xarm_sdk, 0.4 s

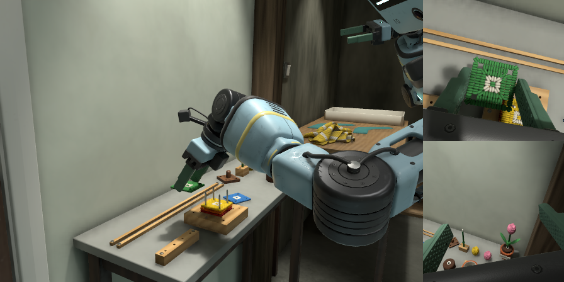R 387 -320 480, 94 29 -17, 33 -90 30, 110. L 625 329 109, 54 -2 -84, -4 -100 0, 57. Camera 234 955 362, 46 -86 -21, -88 -47 1
right.set_servo_cartesian([387.3, -319.8, 480.2, 120.0, -69.6, 78.5])
right.set_gripper_position(850)
left.set_servo_cartesian([625.0, 329.4, 109.3, -179.9, -32.9, -2.3])
left.set_gripper_position(439)

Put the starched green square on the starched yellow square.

right.set_servo_cartesian([387.4, -319.9, 480.2, 120.0, -69.6, 78.5])
left.set_servo_cartesian([583.3, 275.1, 104.7, -180.3, -32.4, -1.4])
left.set_gripper_position(365)
